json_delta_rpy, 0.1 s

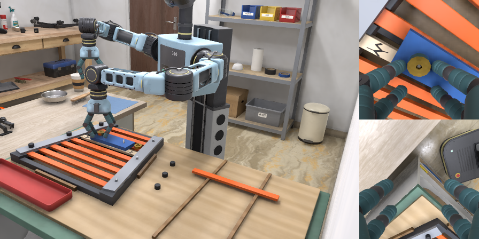R 400 -241 198, 0 0 -100, -94 34 0, 60, tips 19 -38 131, 19 38 131, -19 37 131, -19 -38 131. L 508 119 74, 5 8 -100, -84 55 0, 30, tips 18 23 131, 19 -23 131, -19 -23 131, -19 23 131. Base. Camera 903 1178 587, -54 -75 -38, -82 57 4

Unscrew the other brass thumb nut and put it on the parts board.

{"left": {"rotation": {"roll": 0.0, "pitch": 0.0, "yaw": 1.1}, "grip": 0.07, "thumb": {"thumb_x": 0.0, "thumb_y": -1.8, "thumb_z": 0.1}, "index": {"index_x": 0.0, "index_y": 1.4, "index_z": 0.1}, "middle": {"middle_x": 0.0, "middle_y": 1.4, "middle_z": 0.1}, "ring": {"ring_x": 0.0, "ring_y": -1.4, "ring_z": 0.1}}}
